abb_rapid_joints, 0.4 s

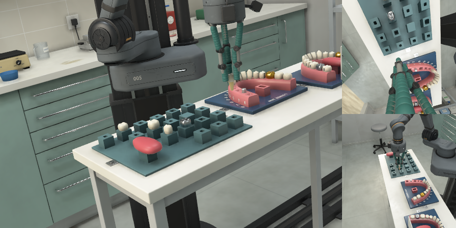R joints 29 -85 18 104 -20 69 74, 385 204 96, 0 -1 -100, -60 -80 0, 17. Torso joints 753. Base. Camera 1458 -62 390, -94 9 -32, 14 98 -14
MoveAbsJ [28.6,-85.2,17.5,103.7,-19.6,69.4,74.3], vmax, fine, tool0;
g_MoveTo 17.4;
Set_torso [753.2];
Set_base [0.0,0.0,0.0];

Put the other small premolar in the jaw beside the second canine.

MoveAbsJ [26.6,-88.0,15.0,107.5,-18.5,67.9,48.2], vmax, fine, tool0;
g_MoveTo 12.1;
